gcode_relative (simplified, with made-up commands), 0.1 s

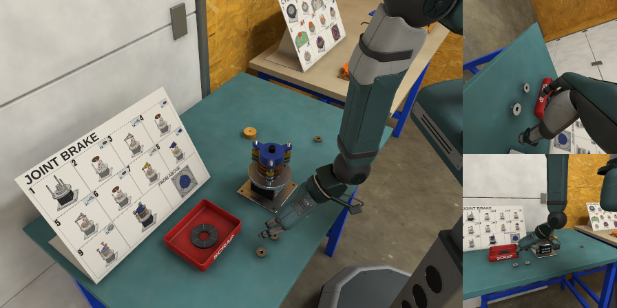R 46 485 64, 39 29 -88, -58 81 1, 56, tips 15 -2 124, 15 95 125, 6 43 74. Base. Camera -464 643 790, 73 -7 -69, -10 -100 0

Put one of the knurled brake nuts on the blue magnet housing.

G91 G1 X0.1 Y0.1 Z-1.7 A0.0 B0.0 C0.0 S55.6
